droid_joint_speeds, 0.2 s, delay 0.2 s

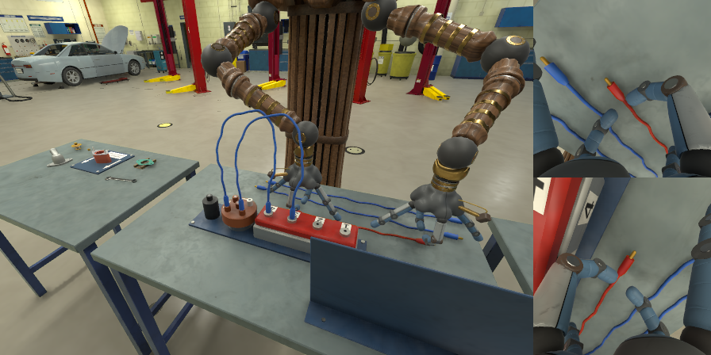R joints 6 74 -116 82 76 -63 -83, 600 106 38, 0 -1 -100, -97 25 0, 26, tips 0 -23 163, 143 0 160, 0 23 163, -145 0 159. L joints 70 75 -118 89 73 -63 -143, 608 505 40, 0 -1 -100, 98 18 0, 26, tips 0 23 163, 146 0 157, 0 -23 163, -146 0 157. Torso joints 534. Base. Camera 1316 283 592, -79 -34 -51, -39 92 -2

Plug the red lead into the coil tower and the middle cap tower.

[0.01, -0.10, -0.07, -0.08, -0.08, 0.07, -0.17, 0.87, 0.000, 0.000, 0.000, 0.000, 0.000, 0.000, 0.000, 0.000, 0.000, 0.000, 0.000, 0.000, 0.00, -0.12, -0.04, -0.14, -0.09, 0.09, 0.04, 0.87, 0.000, 0.000, 0.000, 0.000, 0.000, 0.000, 0.000, 0.000, 0.000, 0.000, 0.000, 0.000, 0.000, 0.000, 0.000, 0.00]
